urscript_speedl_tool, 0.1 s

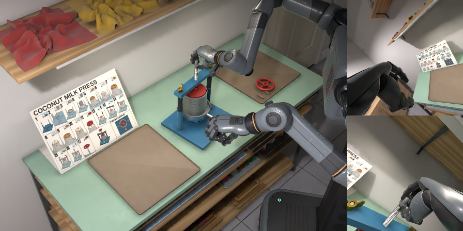R 99 1121 1443, -30 88 37, -56 -48 68, 13, tips 11 32 122, 25 66 125, 6 57 121, -13 41 58. L 134 1004 911, -33 94 7, 92 34 -20, 24, tips 17 -18 124, 26 -74 125, 6 -44 75, -13 -40 66. Base. Camera 2236, 0 70 71, 100 0 0

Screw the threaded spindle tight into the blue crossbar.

speedl(in_tool([-0.004, 0.001, 0.000, 0.00, 0.00, 0.00]), a=5) # right
rq_move(175) # right
set_thumb([0.018, -0.054, 0.006]) # right
set_index([0.006, 0.042, -0.004]) # right
set_middle([0.000, 0.073, 0.017]) # right
set_ring([0.000, -0.005, 0.030]) # right
speedl(in_tool([0.000, 0.000, 0.000, 0.00, 0.00, 0.00]), a=5) # left
rq_move(190) # left
set_thumb([0.000, 0.000, 0.000]) # left
set_index([0.000, 0.000, 0.000]) # left
set_middle([0.000, 0.000, 0.000]) # left
set_ring([0.000, 0.000, 0.000]) # left
set_base([0.000, 0.000, 0.01])
